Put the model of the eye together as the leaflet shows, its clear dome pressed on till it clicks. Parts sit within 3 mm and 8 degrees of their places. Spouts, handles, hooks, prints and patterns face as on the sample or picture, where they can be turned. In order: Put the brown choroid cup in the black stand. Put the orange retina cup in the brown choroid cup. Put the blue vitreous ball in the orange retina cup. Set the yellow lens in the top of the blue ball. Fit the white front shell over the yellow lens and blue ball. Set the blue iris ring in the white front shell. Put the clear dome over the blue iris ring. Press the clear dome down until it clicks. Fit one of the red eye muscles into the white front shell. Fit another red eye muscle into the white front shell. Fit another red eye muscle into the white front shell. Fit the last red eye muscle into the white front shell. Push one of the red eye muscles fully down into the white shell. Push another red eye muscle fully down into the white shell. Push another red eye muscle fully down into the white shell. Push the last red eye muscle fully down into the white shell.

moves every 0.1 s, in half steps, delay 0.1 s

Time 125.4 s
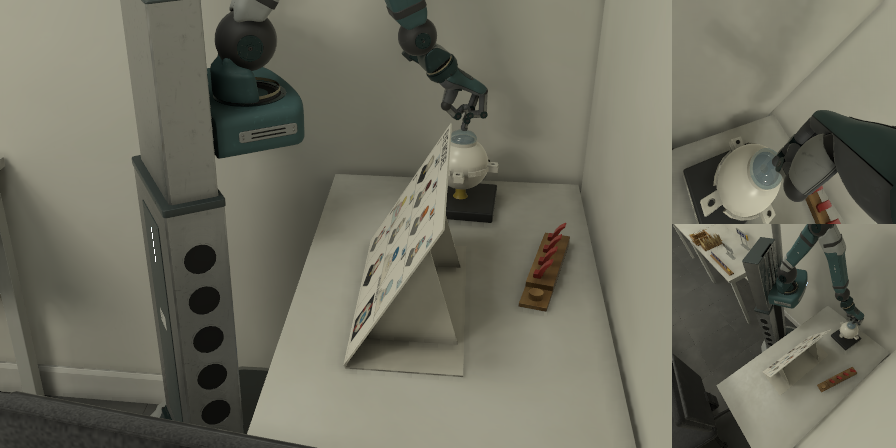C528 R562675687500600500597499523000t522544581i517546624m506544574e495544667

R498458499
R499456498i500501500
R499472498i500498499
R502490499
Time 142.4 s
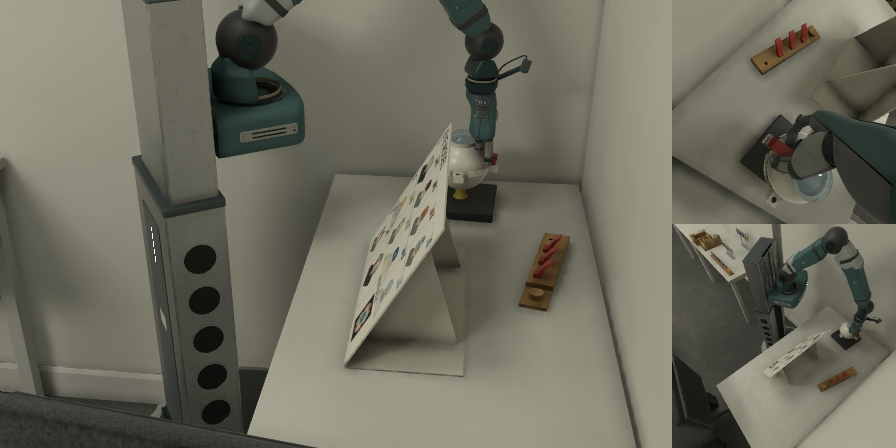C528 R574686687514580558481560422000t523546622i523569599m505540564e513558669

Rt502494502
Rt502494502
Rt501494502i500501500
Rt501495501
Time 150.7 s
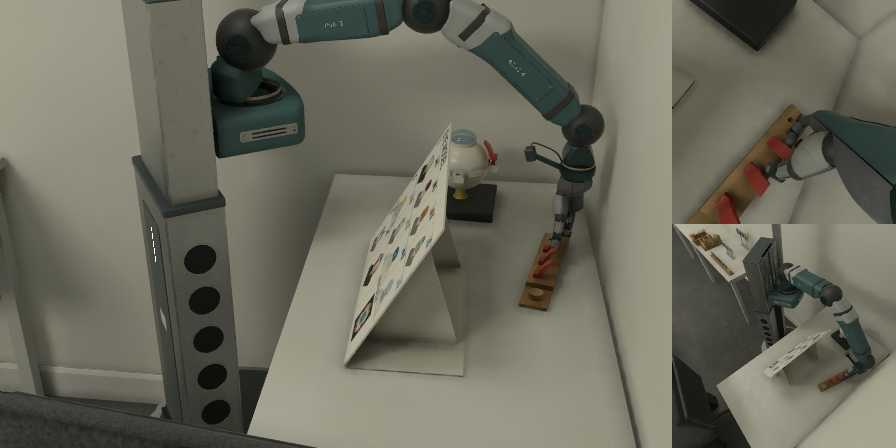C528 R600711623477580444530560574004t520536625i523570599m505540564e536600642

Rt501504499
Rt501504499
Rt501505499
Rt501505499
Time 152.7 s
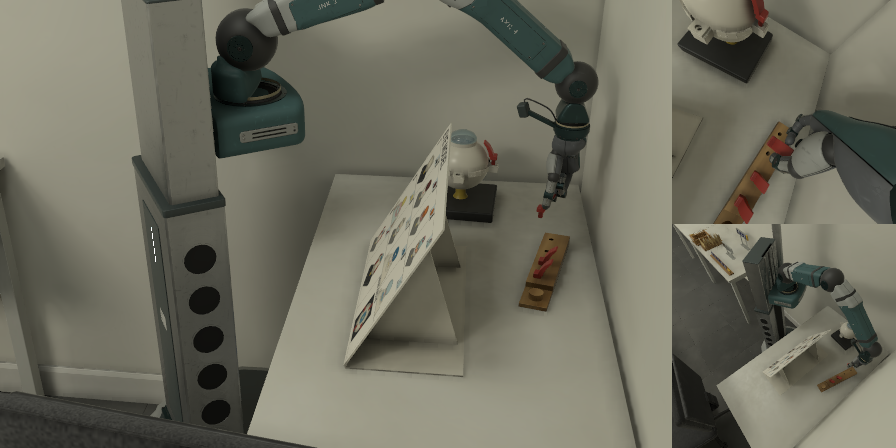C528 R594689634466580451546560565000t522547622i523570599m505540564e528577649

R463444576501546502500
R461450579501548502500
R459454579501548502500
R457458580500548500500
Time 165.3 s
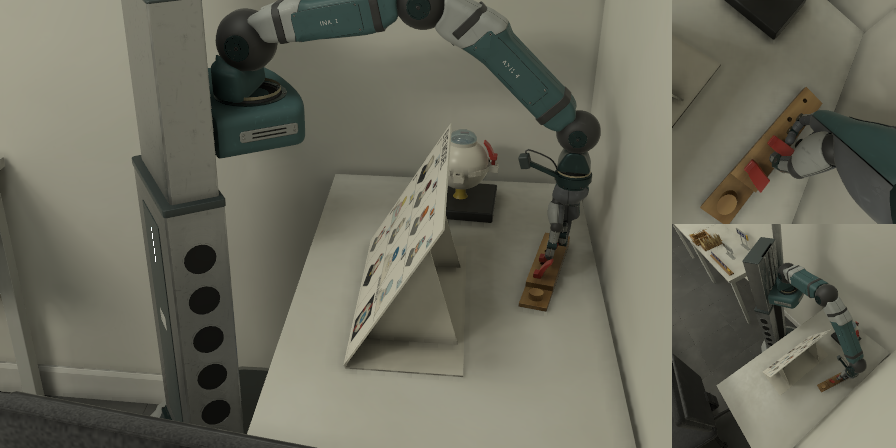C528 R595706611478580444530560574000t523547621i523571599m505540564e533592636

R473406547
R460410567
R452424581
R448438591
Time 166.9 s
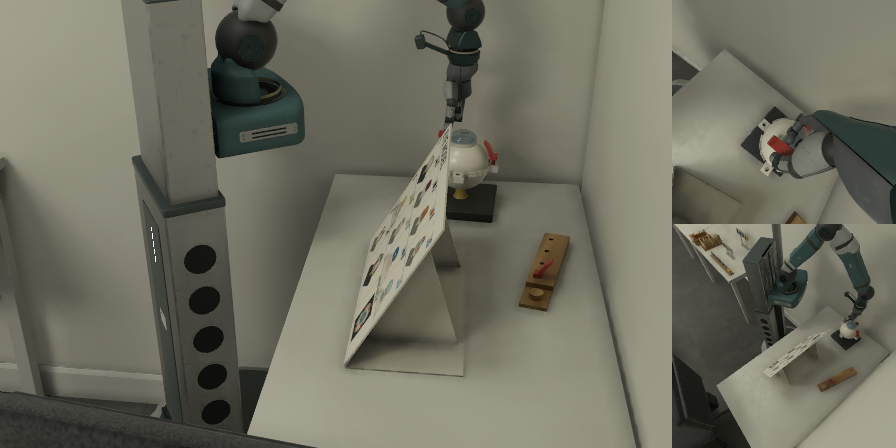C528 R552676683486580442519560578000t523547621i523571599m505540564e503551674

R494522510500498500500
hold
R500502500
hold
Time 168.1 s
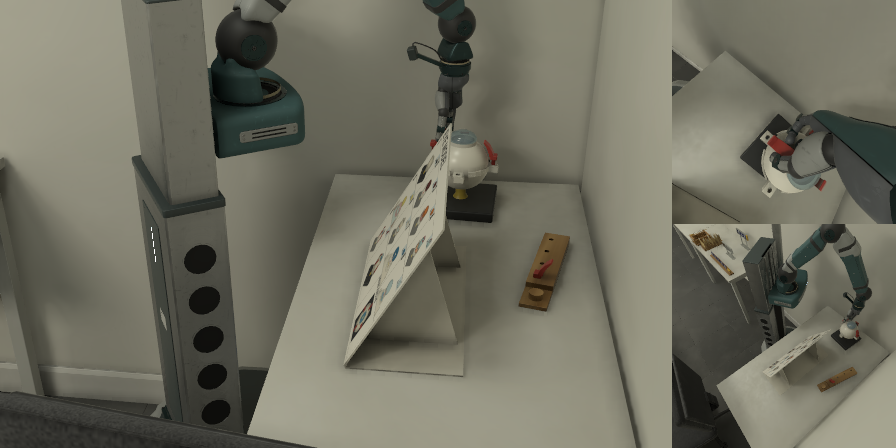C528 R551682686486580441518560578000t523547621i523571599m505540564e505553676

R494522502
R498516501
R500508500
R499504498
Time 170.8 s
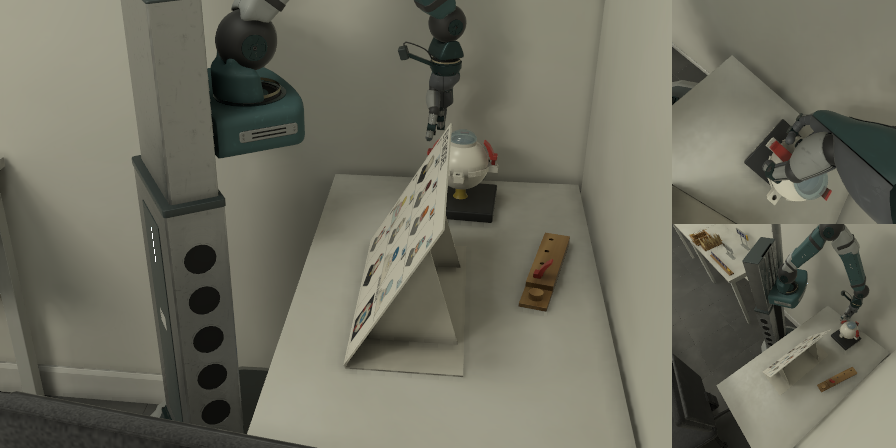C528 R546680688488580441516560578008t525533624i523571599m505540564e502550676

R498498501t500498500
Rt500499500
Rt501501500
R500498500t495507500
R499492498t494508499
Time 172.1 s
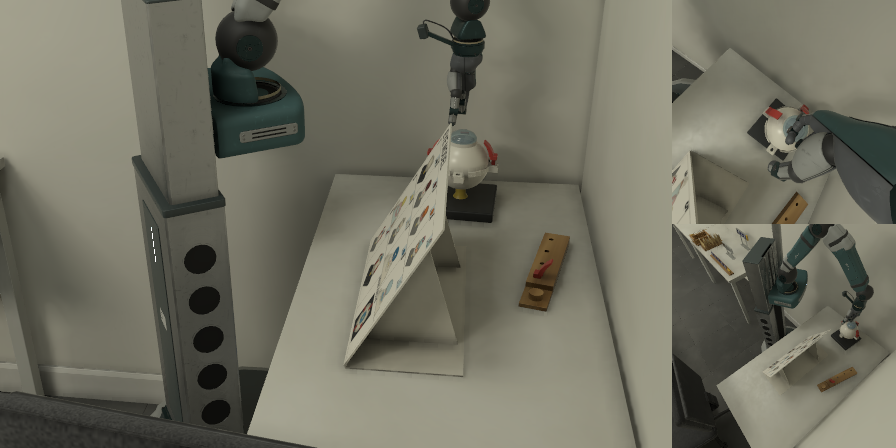C528 R557666665482580443524560576004t518537624i523571599m505540564e501547662

R556528392500510500500
R556534392500508500500t500501500
R554540394499506498500
R553546397499504498500
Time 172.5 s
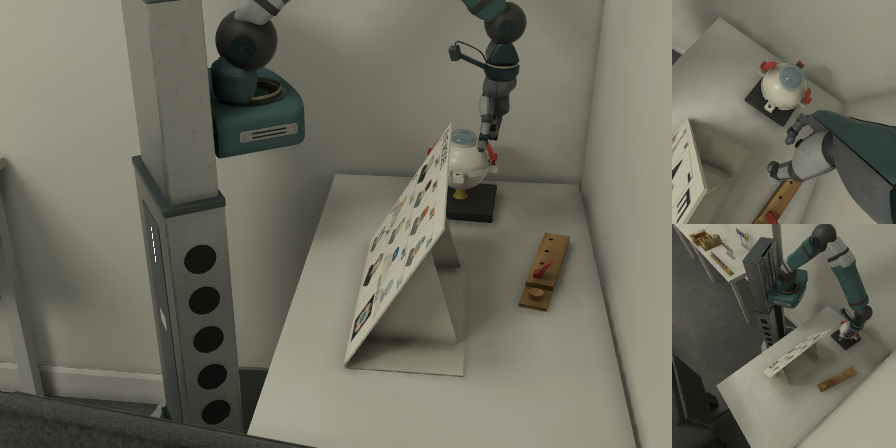C528 R569672642478580444529560574004t518537624i523571599m505540564e511556652

R553552399
R552556401500502500500t500499500
R550560402
R549564404
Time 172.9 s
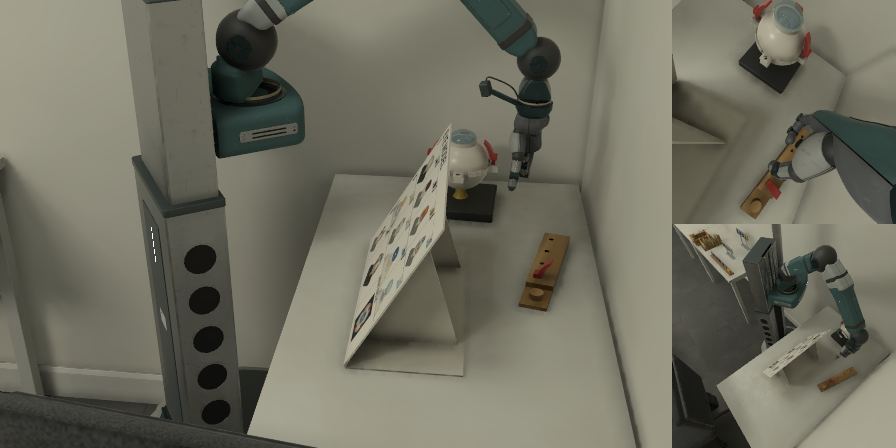C528 R582685617476580445530560574004t518536624i523571599m505540564e522570640

R548568408499498498500t501501500
R540568425
R529564445t500501500
R517546471499498498500t500499500
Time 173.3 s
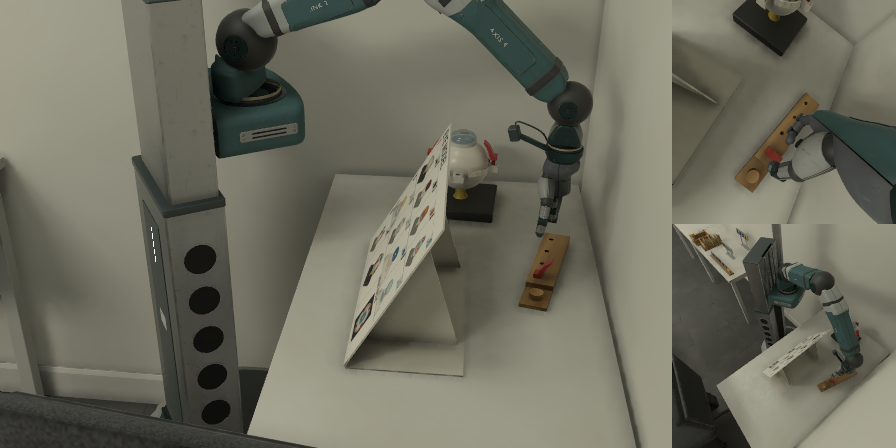C528 R590698601476580445530560574003t519537624i523571599m505540564e529588631

R508526490
R502510499
hold
hold
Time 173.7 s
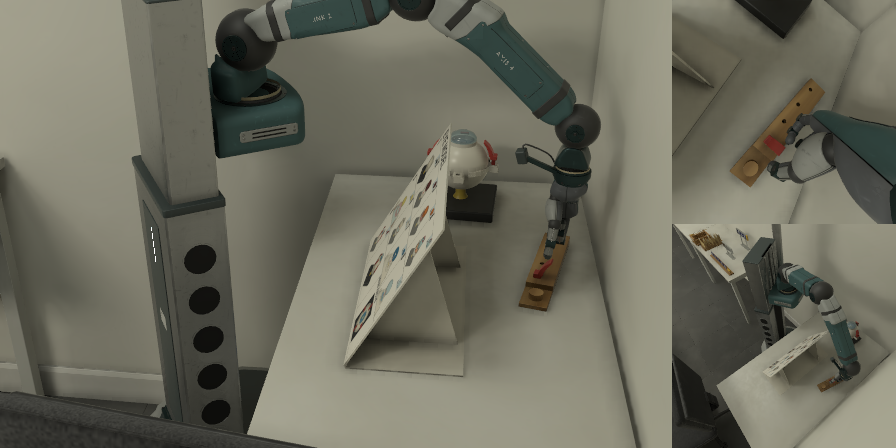C528 R591702600477580444530560574005t519536624i523571599m505540564e530591630

Rt500502500
hold
Rt500501500
Rt500499500
hold
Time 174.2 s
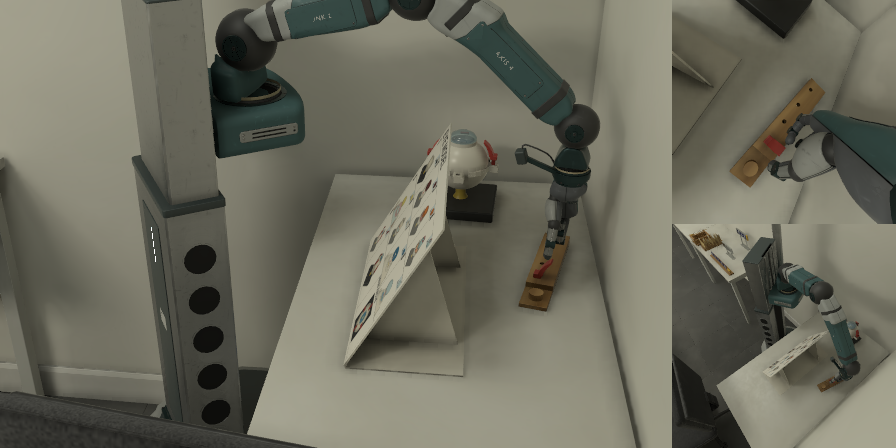C528 R591702600477580444530560574004t519537624i523571599m505540564e530591630

hold
R500506500t500498500
R500512500
R499526498500502500500t500498500
R499538498
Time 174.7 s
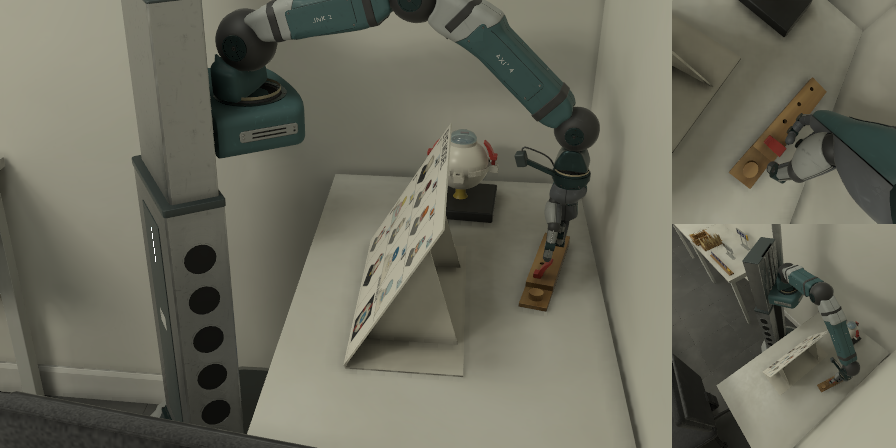C528 R591706599476580445530560574006t519534624i523571599m505540564e531593630

R499538498500502500500t500498500
R499526498
R498512499t500498500
R497504497t500498500
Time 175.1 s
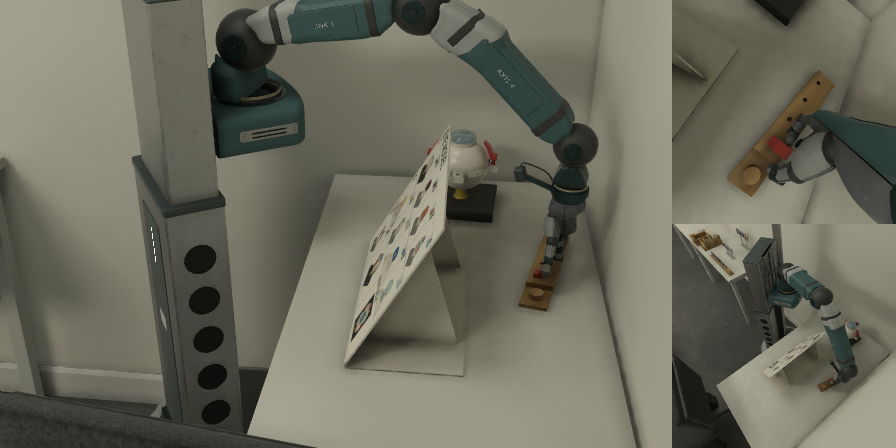C528 R591710599476580445531560574008t519533624i523571599m505540564e532597629

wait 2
Rt501501500
hold
Rt500498500
Rt500498500
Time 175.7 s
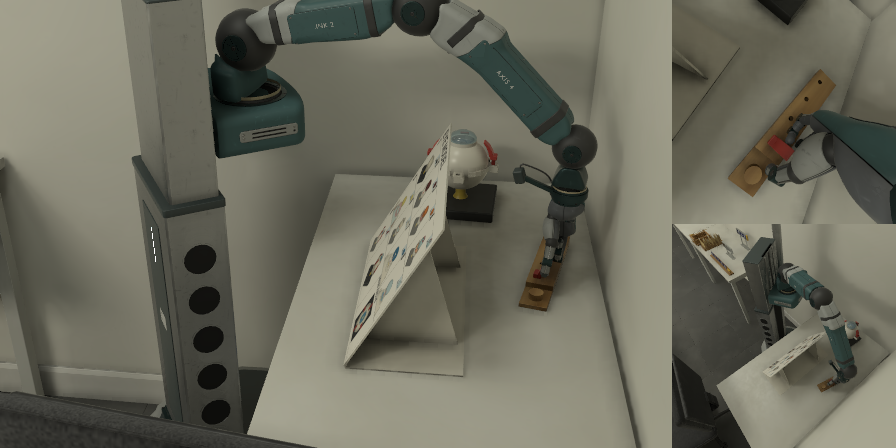C528 R591711599476580445531560574011t519530625i523571599m505540564e532597629

hold
Rt501504500
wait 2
Rt501504500
Rt501504499
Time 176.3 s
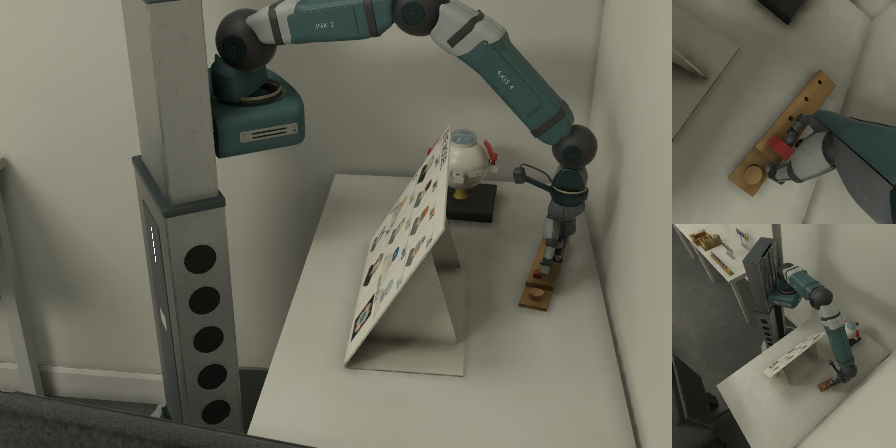C528 R591711599476580445531560574006t520535625i523571599m505540564e532597629

Rt501504499
Rt501504499
Rt501504499
Rt501504499
Rt501504499
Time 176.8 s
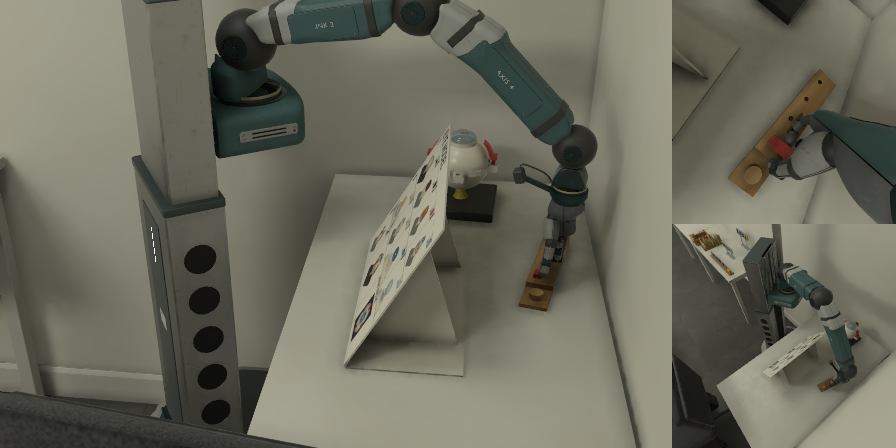C528 R591711599476580445531560574001t522540623i523571599m505540564e532597629

Rt501504499
Rt501504499
Rt501504499
Rt501504499
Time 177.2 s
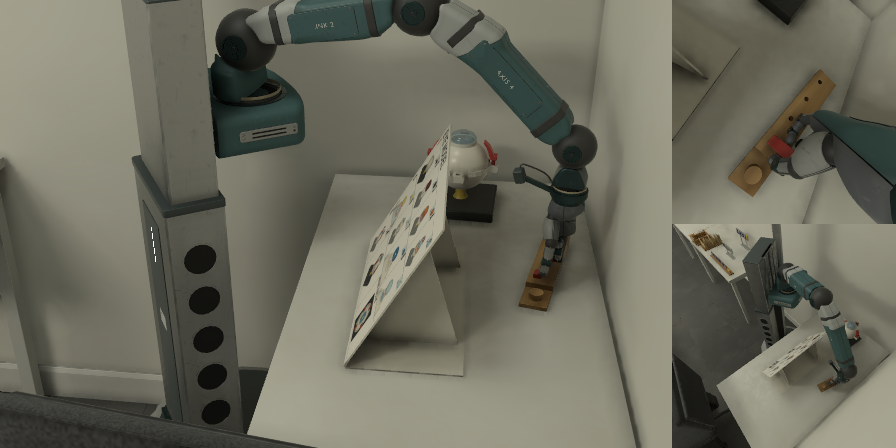C528 R591711599476580445531560574000t523545622i523571599m505540564e532597629

Rt501505498
Rt501505498
Rt501505498
Rt501505498i500499500
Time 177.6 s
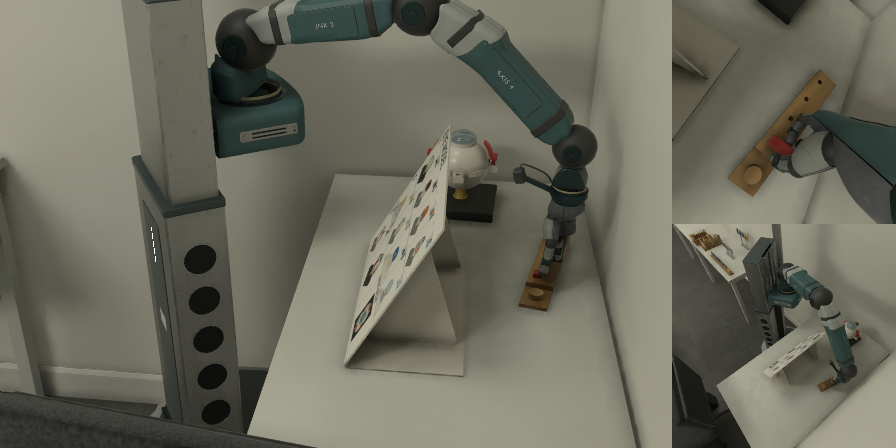C528 R591711599476580445531560574000t524548621i523572599m505540564e532597629

R500496500
R500490500
R501470502
R498450507500496500500
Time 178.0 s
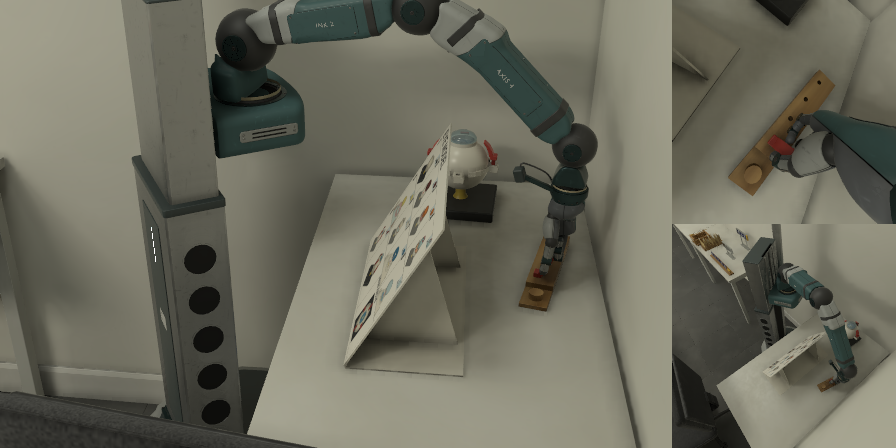C528 R591709599476580445531560574000t524548621i523572599m505540564e531595629

R488434532500482500500
R476428558500466500500
R468438575500456500500
R466452582500450500500
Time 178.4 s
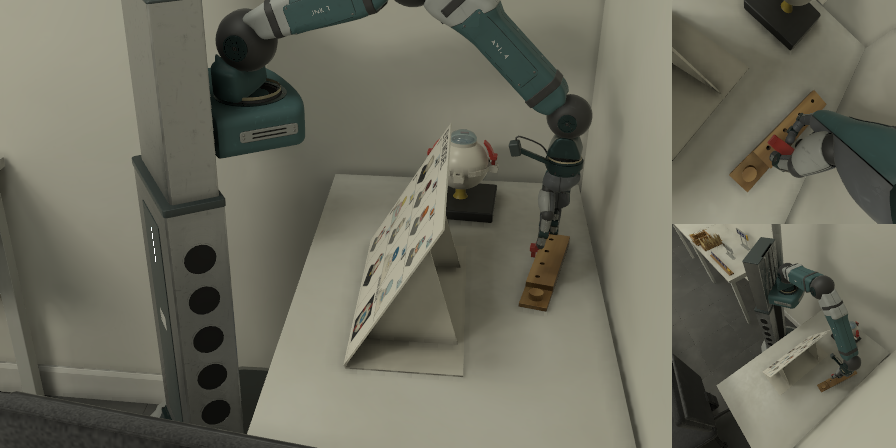C528 R588695607487580441518560578000t524549621i523572599m505540564e526578636

R467464584500450500500
R467468584501448502500
R464474582501448502500
R466478580501448502500
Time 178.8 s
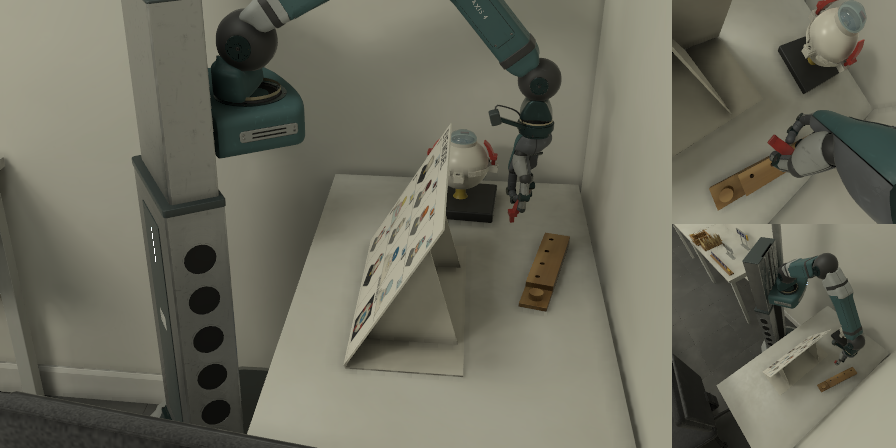C528 R581687625510580441487560579000t524549621i523572599m505540564e520565647

R466480580501448502500
R467482579500448500500
R467484579500448500500
R467484577501448502500
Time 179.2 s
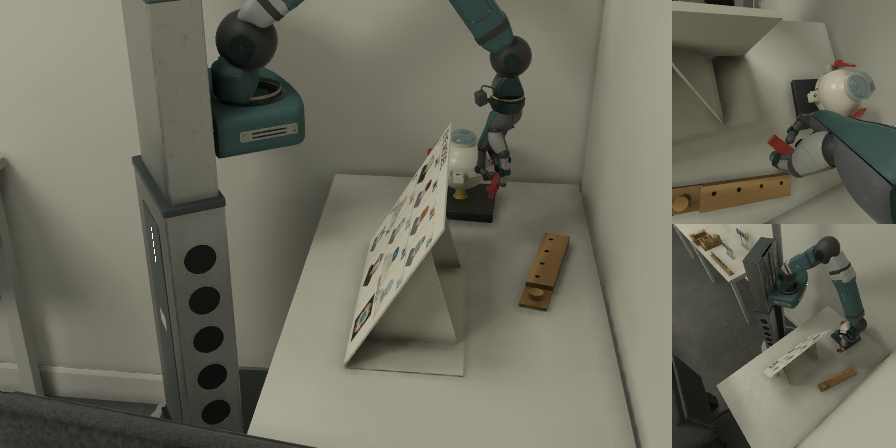C528 R575683643533580449458561568000t524549621i523572599m505540564e513557656

R469486577501446502500
R469490577500446500500
R469492577500448500500
R470492574500448500500
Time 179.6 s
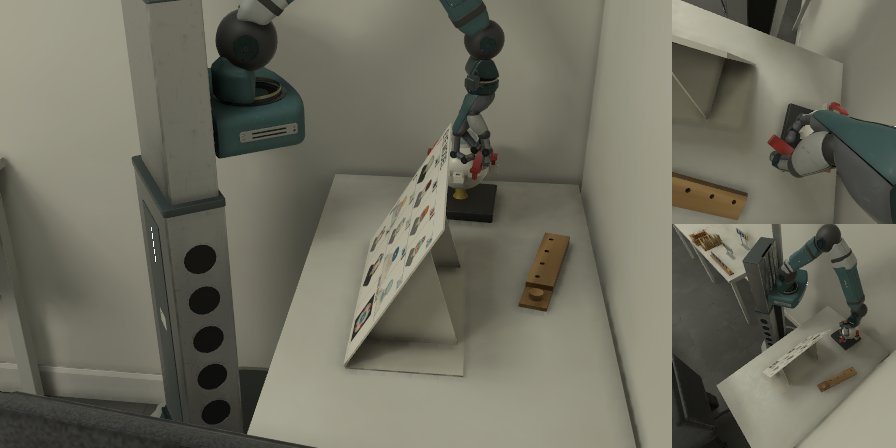C528 R568680663552580468432560542000t524549621i523572599m505540564e507552664

R472496566500452500500
R476500556500458500500
R485502537500472500500
R495504518501486502500
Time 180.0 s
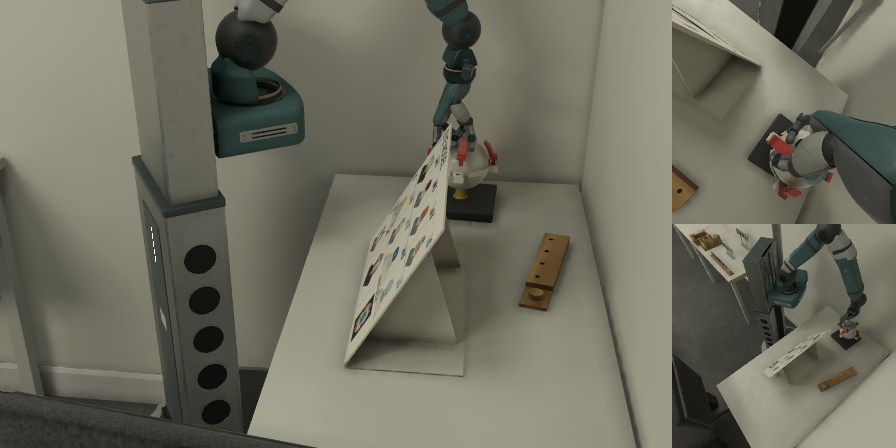C528 R563680675559580484423561521000t524549621i523572599m505540564e504550669

R500504506
hold
hold
hold
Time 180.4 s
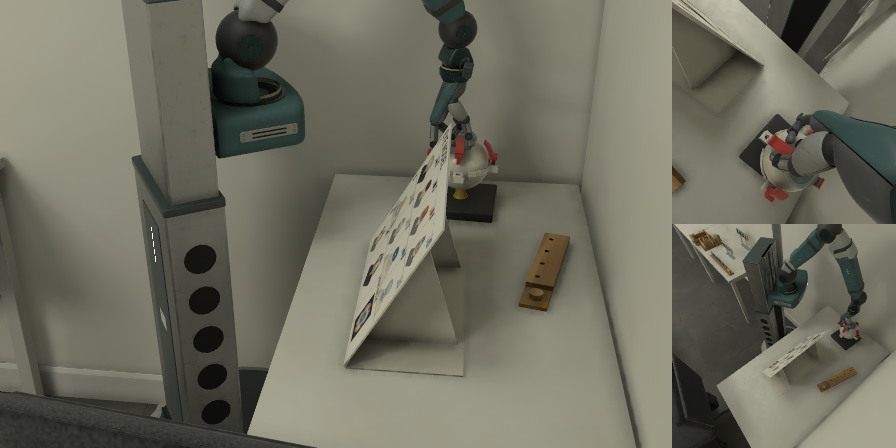C528 R563680677559580486422560518000t524549621i523572599m505540564e504550670

hold
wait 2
R499504498
R499510496
R498518492500502500500
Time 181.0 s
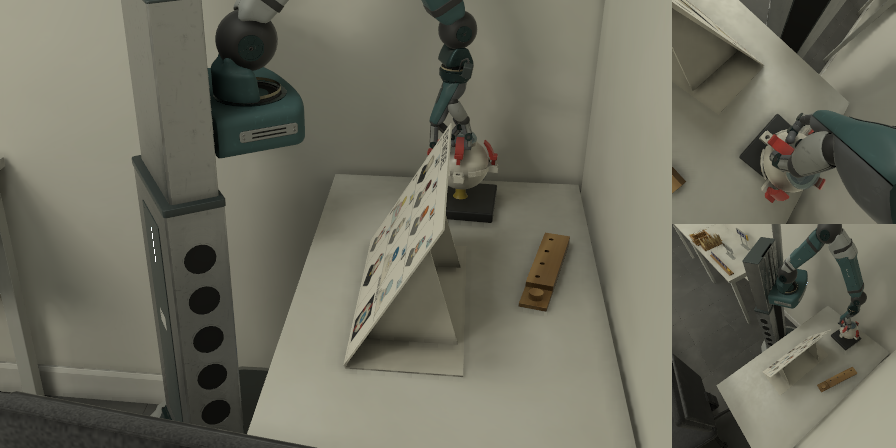C528 R563681676559580486422560518000t524549621i523572599m505540564e505551670

R498524492
R499522496
R501516498
R502508499
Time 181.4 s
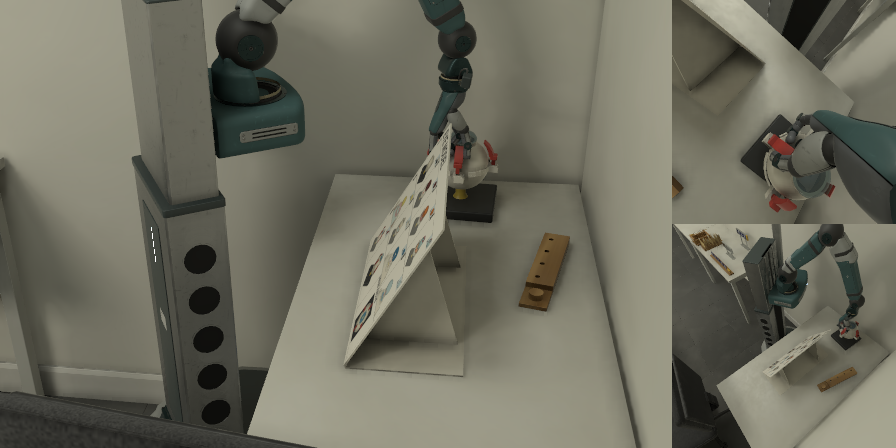C528 R563686675558580486422560519000t524549621i523572599m505540564e507553670

R500504500
hold
hold
Rt501495502i500499500
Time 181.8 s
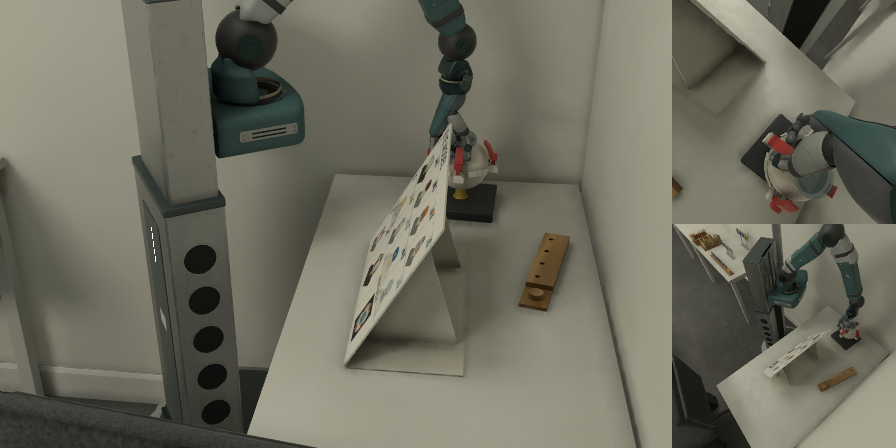C528 R563686675558580486422560519000t524549621i523572599m505540564e508553670

Ri500499500
Rt502494502i500501500
Rt502494502i500501500
Rt500495502
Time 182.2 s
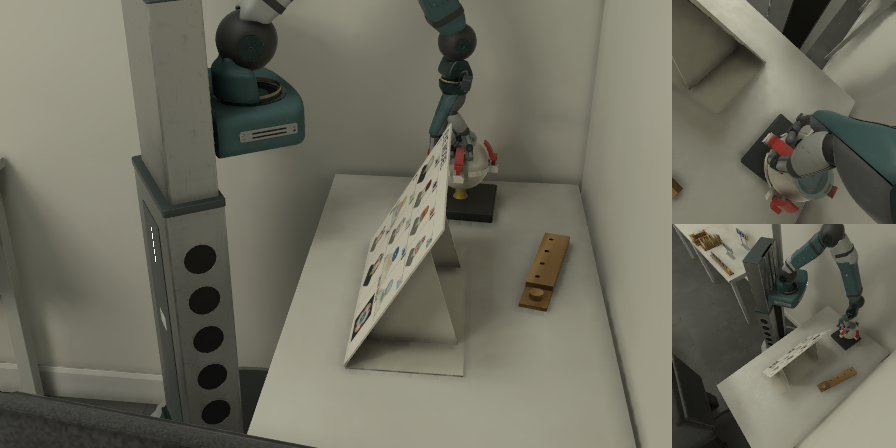C528 R563686675558580486422560519000t526542623i523572599m505540564e508553670

Rt500498500
Rt499498500
Rt499498500
hold
Rt500498500
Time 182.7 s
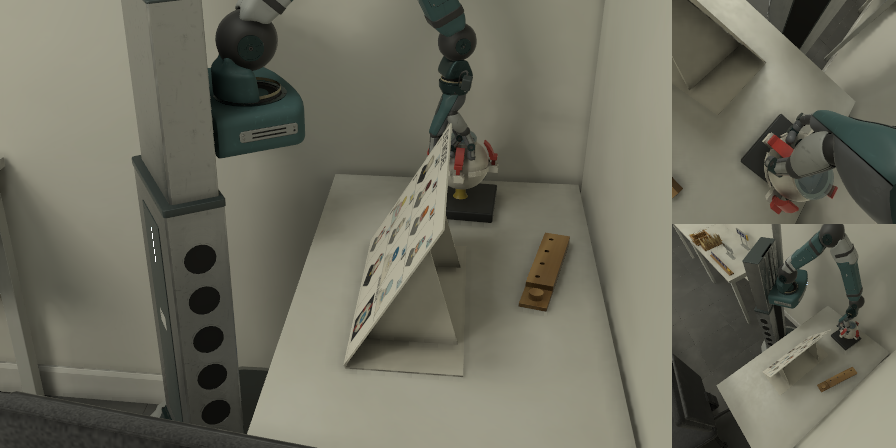C528 R563686675558580486422560519004t525537624i523572599m505540564e508553670

Rt500498500
hold
Rt500498500
R498498499t500498500
R497494495500502500500
R495480489500504500500t500498500
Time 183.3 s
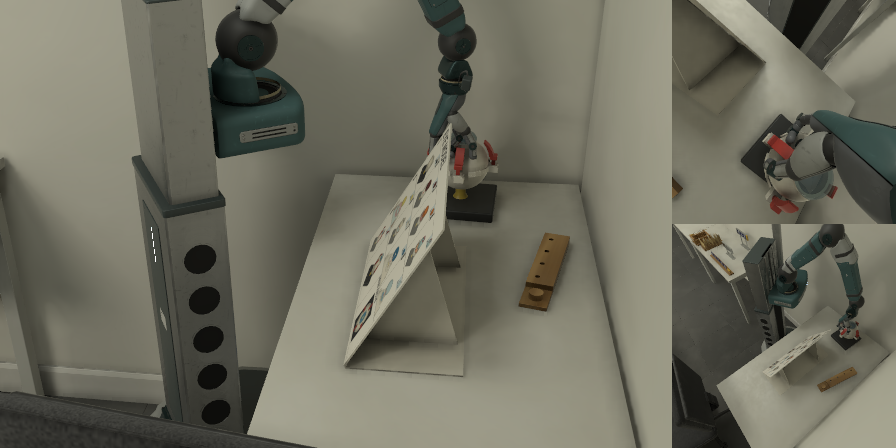C528 R562686675558580485422560519006t525535624i523572599m505540564e507553670

R494470485500504500500
R494472485t500498500
R495482489500502500500t500498500
Rt499498500
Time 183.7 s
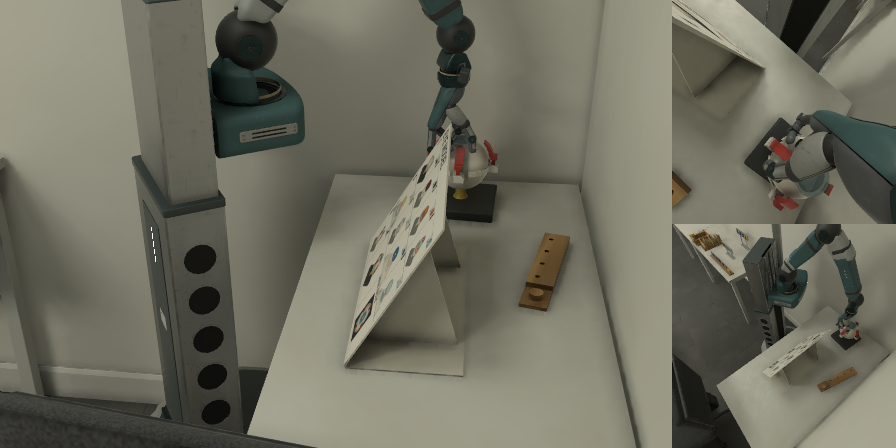C528 R561681672558580484423560521008t525533624i523572599m505540564e503549667

Rt500498500
Rt500499500
R500498500t501501500
R500496500t495507499
R500488500t494508499
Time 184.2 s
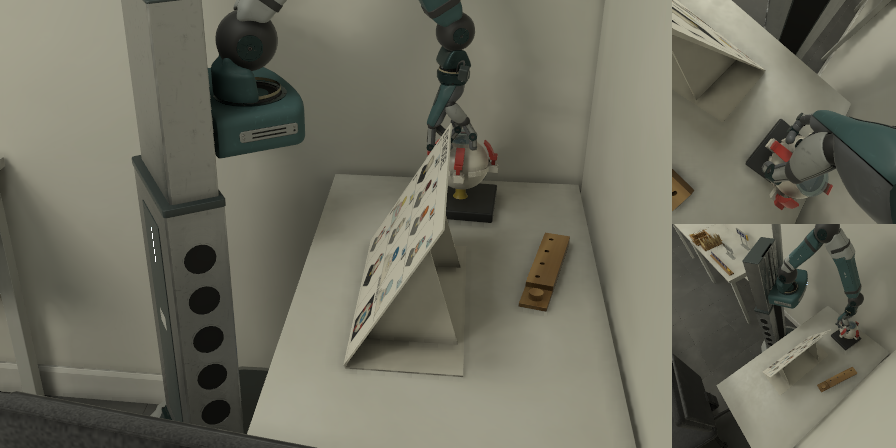C528 R561680672558580484423560521009t525532624i523572599m505540564e503549667

R500480500
R500472500t498502500
R500472500
R502482499t500499501
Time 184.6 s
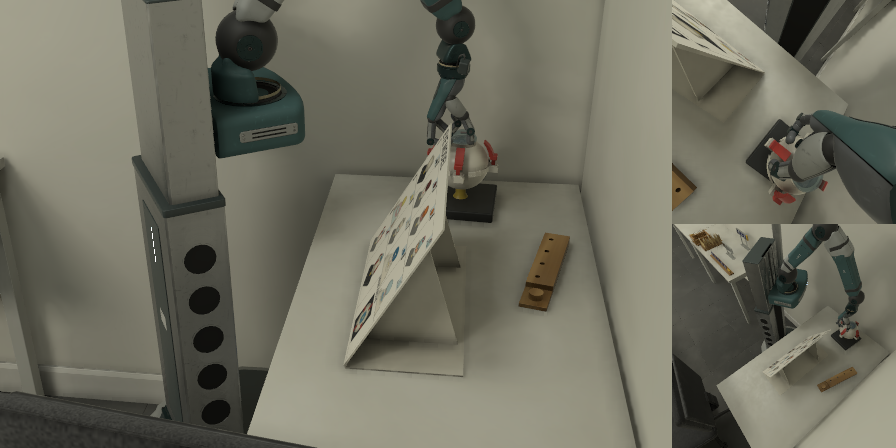C528 R561675672558580484423560521003t519539624i523572599m505540564e499547667

Rt500498501
hold
R500500500
Rt498474502i500490504
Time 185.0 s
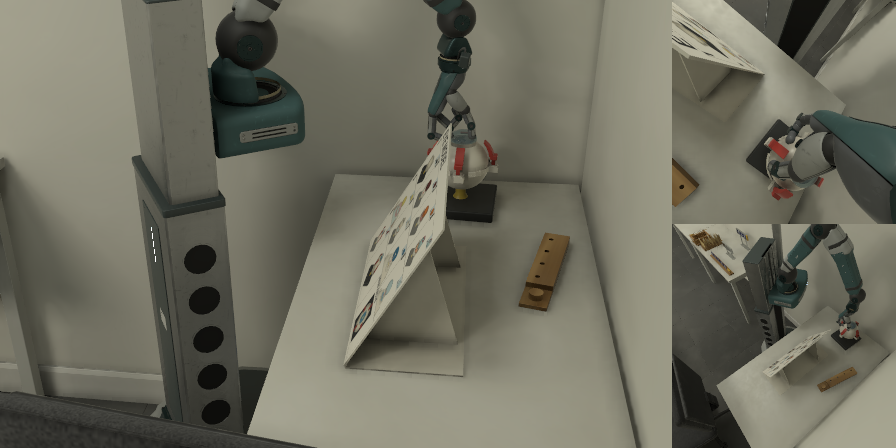C528 R561674671558580484423560521004t519537625i523572599m505540564e499546666

Rt497454499
Ri499490504
Rt498474496i499490503
Rt499489497i499490502
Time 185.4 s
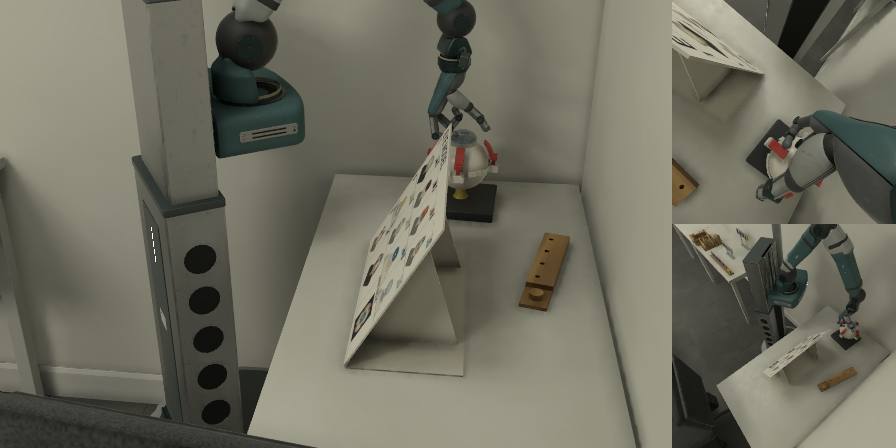C528 R561674672558580484423560521041t516495625i523562604m505540564e499546666

Rt500495499i499490502
Ri499489501
Ri499489500
Ri498489500
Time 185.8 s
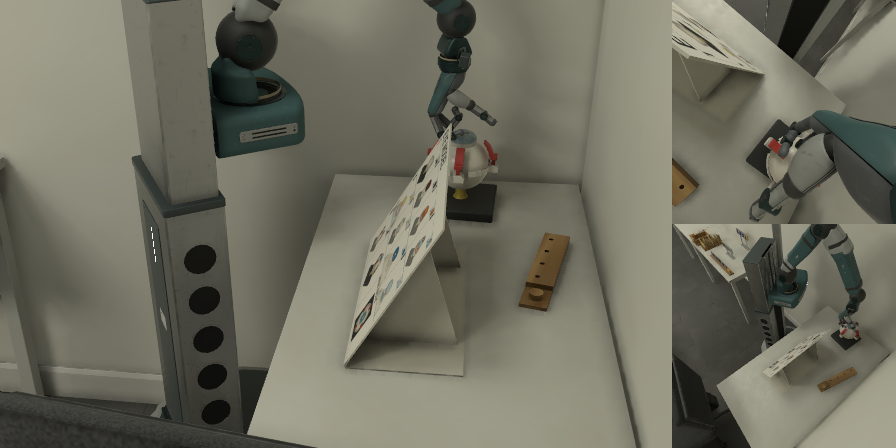C528 R561674672558580484423560521041t515488623i522548607m505540564e499546666

Ri499489499
Ri499493501
Ri500498503
Ri500502505
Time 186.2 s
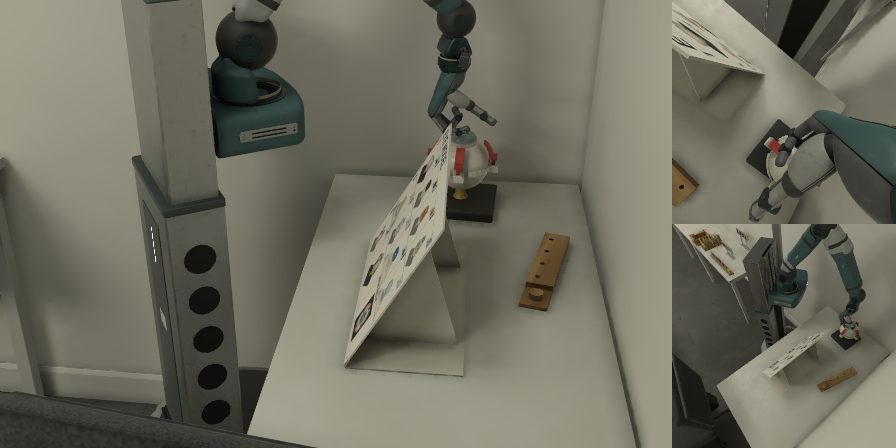C528 R561674672558580484423560521036t516488623i520537607m505540564e499546666

R500498500i500503506
R501492502i500503506
R501484510i500504505
R506476538500502500500i500505505
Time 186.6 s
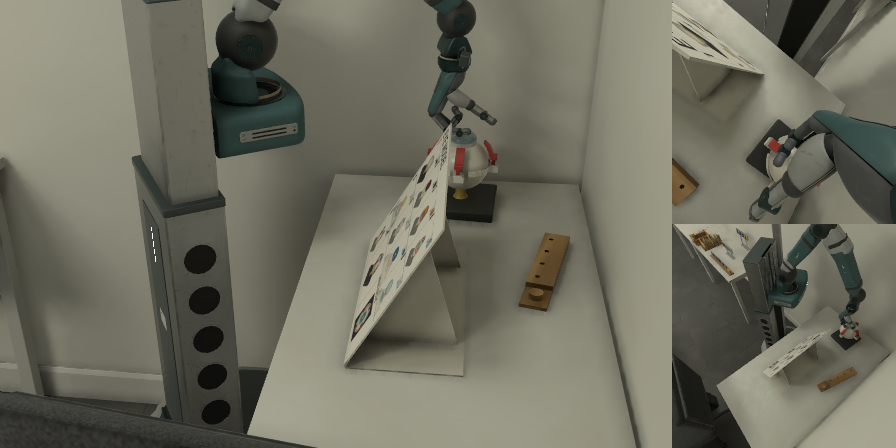C528 R561673672558580484423560521037t515488623i520541615m505540564e498546667

R512472567i501506505
R518486588500504500500
R518506597500506500500
R518526597500506500500i500501501
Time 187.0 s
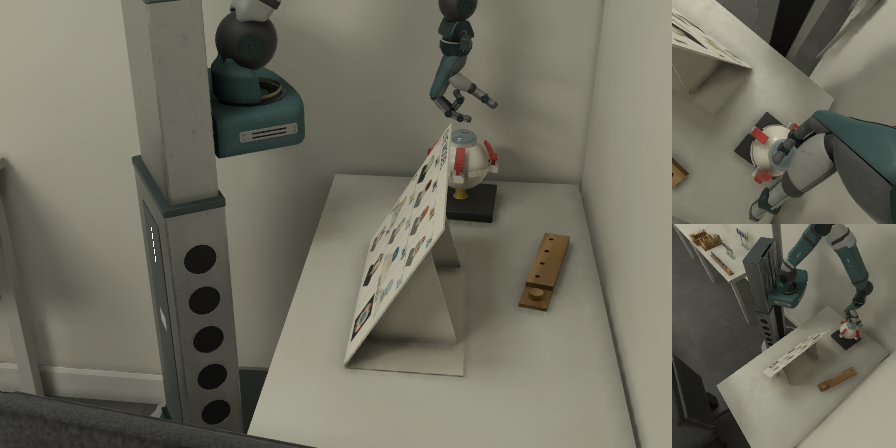C528 R564669690557580482424560524040t515488623i521547620m505540564e499548674

R516540591500506500500
R512548567
R507550542500504500500
R505536517
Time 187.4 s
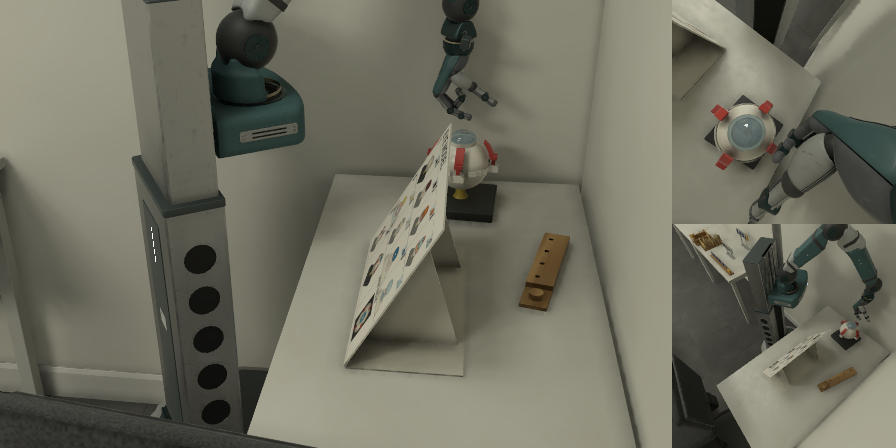C528 R567677704556580480424560526041t515488623i521548621m505540564e506556684

R502520506501500498500
hold
hold
hold
